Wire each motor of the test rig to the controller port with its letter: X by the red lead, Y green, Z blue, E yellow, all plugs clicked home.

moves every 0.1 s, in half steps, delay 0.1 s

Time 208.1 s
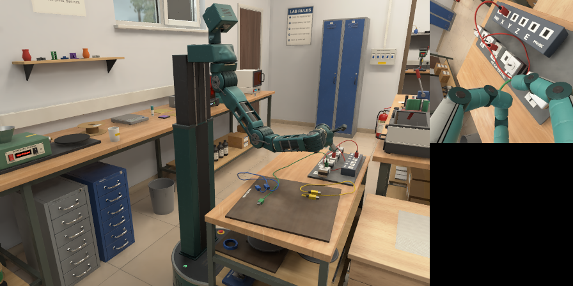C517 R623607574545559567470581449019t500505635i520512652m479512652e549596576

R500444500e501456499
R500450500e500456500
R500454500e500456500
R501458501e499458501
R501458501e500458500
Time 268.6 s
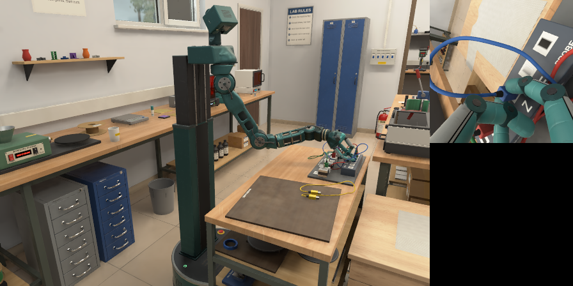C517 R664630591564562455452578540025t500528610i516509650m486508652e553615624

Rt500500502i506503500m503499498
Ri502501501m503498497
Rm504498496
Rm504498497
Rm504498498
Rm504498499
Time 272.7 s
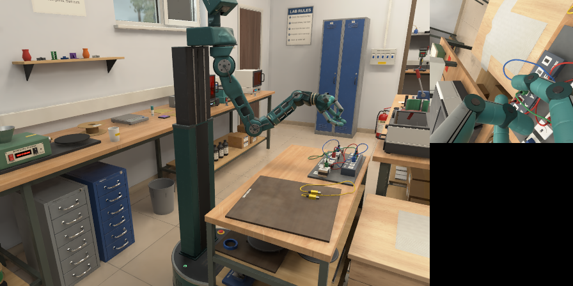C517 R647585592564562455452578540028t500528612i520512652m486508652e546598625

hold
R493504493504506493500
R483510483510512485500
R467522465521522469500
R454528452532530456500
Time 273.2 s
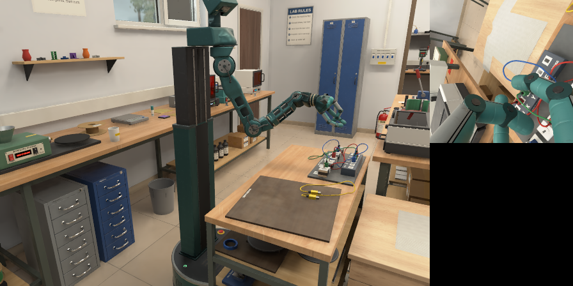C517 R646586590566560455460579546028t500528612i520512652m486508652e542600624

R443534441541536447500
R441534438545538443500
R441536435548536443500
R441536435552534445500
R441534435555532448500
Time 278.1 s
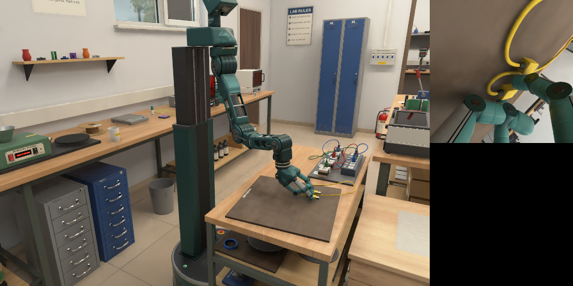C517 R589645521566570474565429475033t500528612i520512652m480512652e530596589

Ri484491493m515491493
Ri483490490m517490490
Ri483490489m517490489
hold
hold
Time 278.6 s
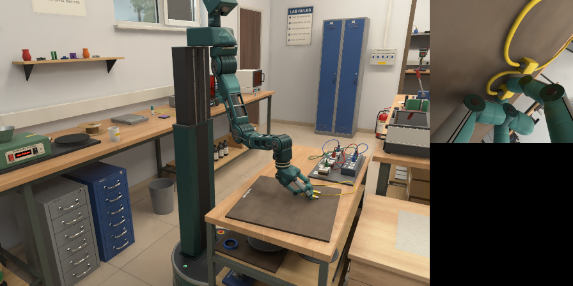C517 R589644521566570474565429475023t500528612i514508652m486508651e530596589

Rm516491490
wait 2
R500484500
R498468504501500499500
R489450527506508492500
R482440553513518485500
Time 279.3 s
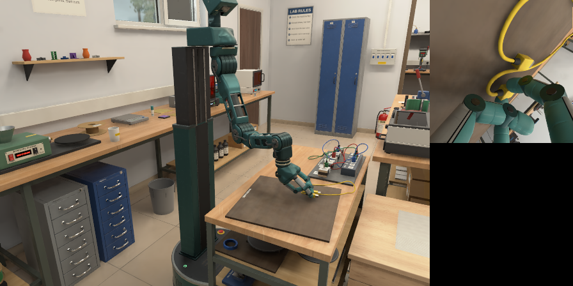C517 R589640521567570474565428474023t500528612i514508651m486508651e529597590

R480434580519530474500
R486436593525540465500
R495446602532546458500
R505452603538550456500
R514460602549548462500
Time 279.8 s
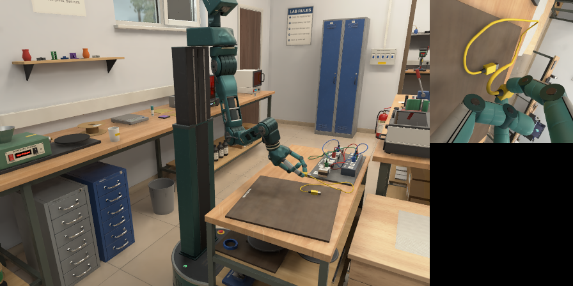C517 R585624542574557464531424443023t500528612i514508651m486508651e518605609

R523466600560542468500
R533474596568536479500
R543480592575530489500
R554484589579522502500
R562488585580514512500
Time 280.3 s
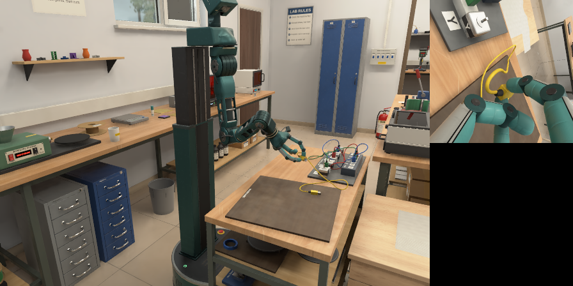C517 R592617565573561468494458409023t500528612i514508651m486508651e516606615

R573490582576510519500
R583492581576510522500
R589492579573512522500
R592492573572512523500
R596492566570510524500
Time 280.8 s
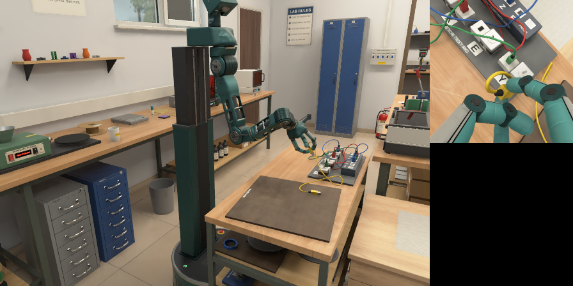C517 R612615589558581511482526405023t500528612i514508651m486508651e533601604

R602492558569508523500
R602498546564506524500
R600506535556504524500
R577524520542502518500
R551540507524502510500
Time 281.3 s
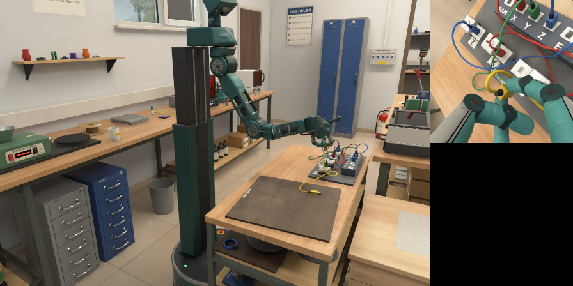C517 R634615602542576549468563429023t500528612i514508651m486508651e549592597

R523544501
R508532500
R500518500
R500506500500500500500
hold
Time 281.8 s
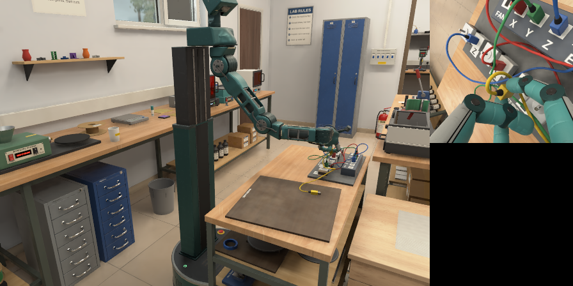C517 R640623603539573556465569436023t500528612i514508651m486508651e556586594

hold
Rt500498506
Rt500486522
Rt500483524
Rt500486518
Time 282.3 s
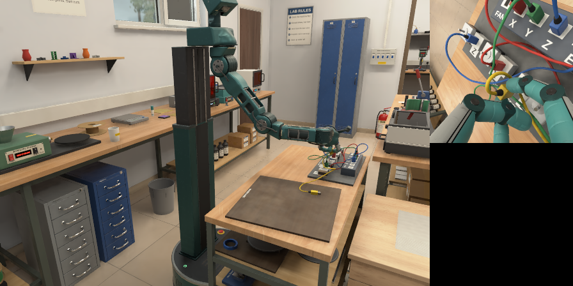C517 R640623603539573557465569436021t500524621i514508651m486508651e556586594

Rt500492509
Rt500496506
Rt500497502
Rt500495500
hold
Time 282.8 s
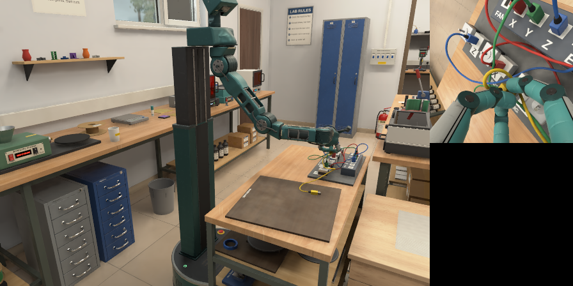C517 R640623603539573557465569436012t500511638i514508651m486508651e556586594

Rt500499498
Rt500498498
Rt500497499
Rt500496500
R501508499t500497499
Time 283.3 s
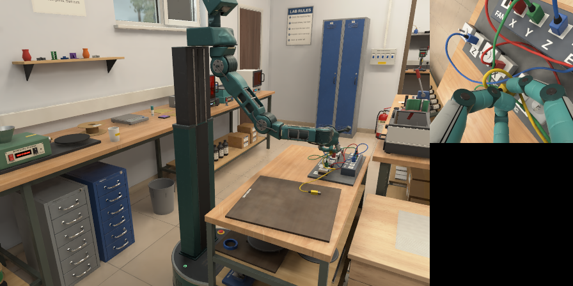C517 R640623603539573557465569436011t500509633i514508651m486508651e556586594

R503520497t500499497
R503526497503502500500
R503524497t500504501
R501520499
R501516499t500503502
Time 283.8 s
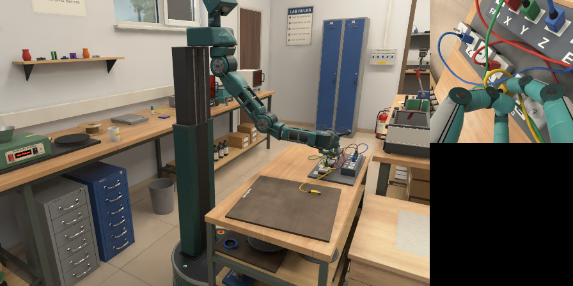C517 R641627602540572557464569438010t500509630i514508651m486508651e557585593

R500514500t500501502
R501514501t500500502
R501512501t500500502
R501514501
R500512500
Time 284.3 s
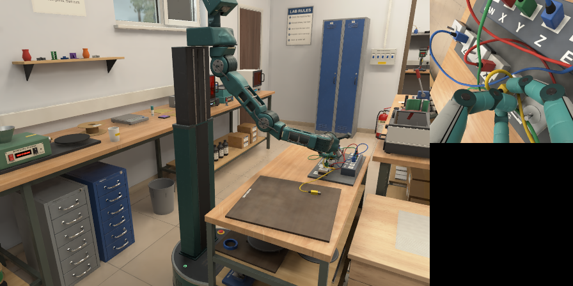C517 R641631603540572557464570438012t500512634i514508651m487508651e559584593

Rt500498498
R499508499t500494501
Rt500490503
Rt500490503
Rt500492502
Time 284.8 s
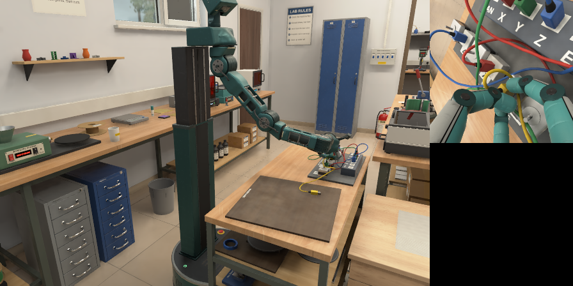C517 R641631603540572557464570438011t500510632i514508651m487508651e559583593

Rt500496499
hold
R500510500t500507500
R500516500t500506502
R501518501
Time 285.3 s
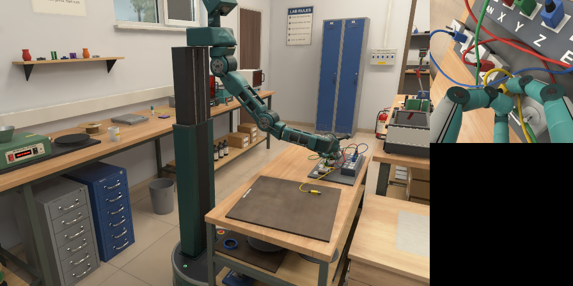C517 R641632603540572557464570438011t500509630i514508651m487508650e559583592

Rt500501503
hold
hold
R501520501
R501526501
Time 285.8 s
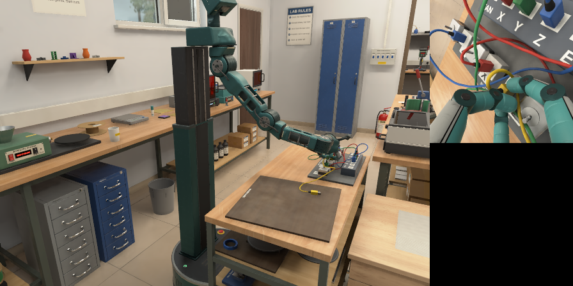C517 R641632603540571557465570438012t500512633i514508651m487508650e560582592

R501530501
R503528503t500499502
Rt500499498
Rt500496500
R503520503t500493502
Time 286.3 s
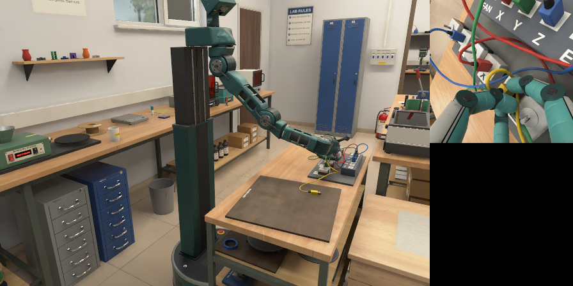C517 R641633603541571558465570438013t500512631i514508651m487508650e561581591

R501512501t500492502
R500506500t500493501
R500502500
R500498500t500503503
R500496500t500504503
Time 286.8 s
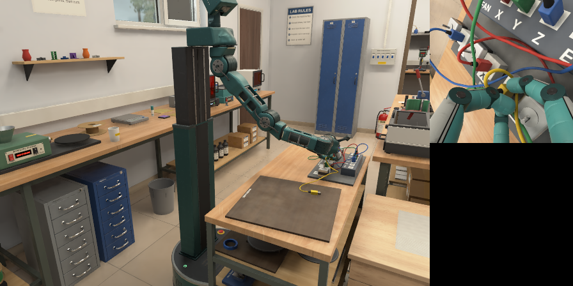C517 R641633603540572557464570438010t500508628i514508651m487508650e559583592

Rt500503503
Rt500501503
hold
Rt500500502
Rt500500502i501501498m498501498
Rt500500501i508505498m492505498
Rt500500498i508505498m492505498
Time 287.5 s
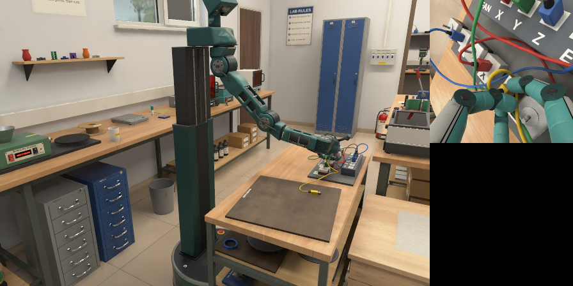C517 R641633603540572557464569438013t500512634i515509651m486508650e559583593

Rt500499501i509505499m491505499
Ri504502502m495503503
Rt500499501i500500503m498501504
R500502500i497499503m500500504
Rm500500503
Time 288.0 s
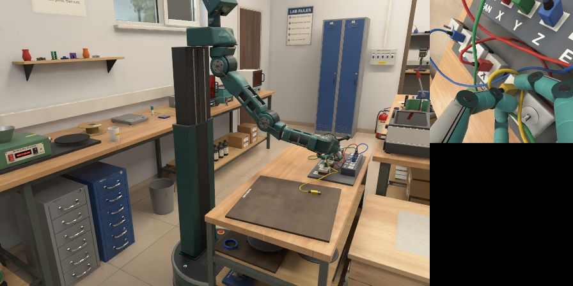C517 R641632602540572557464569438025t500512633i523513651m480512649e559583592

hold
hold
hold
R500490500
R501472499
R500446497
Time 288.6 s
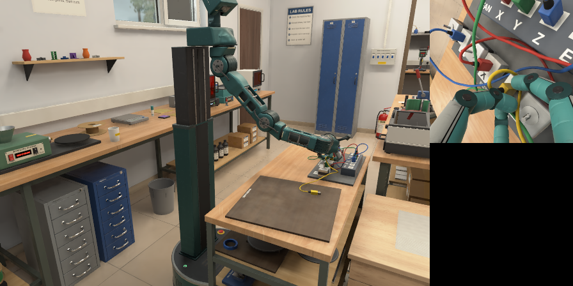C517 R641631602540572557464569438022t500512633i520512652m480511652e558584593

R496424493t500500501
R485416481
R482432478t500500501
R489464486t500500501
Rt500499501
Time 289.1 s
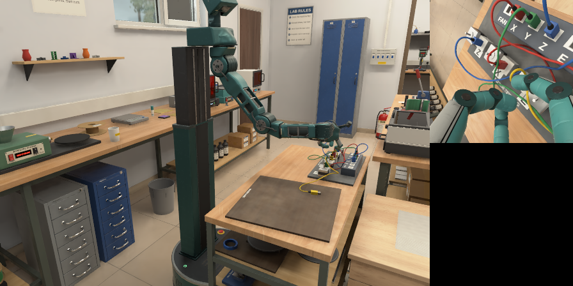C517 R639615599540572557464569437022t500511634i520512652m480512652e555586593

Rt500499502
Rt500500501
R499498499t500501498
R499496496
R497488491
